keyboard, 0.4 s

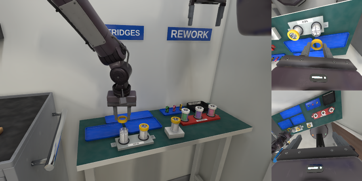R 286 -58 683, 0 100 0, 100 0 8, 110. L -51 325 560, -1 98 21, -100 0 -5, 42. Base. Camera 439, 1 34 94, 100 -2 0

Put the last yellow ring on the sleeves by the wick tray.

L> d7 f15 s28 x2
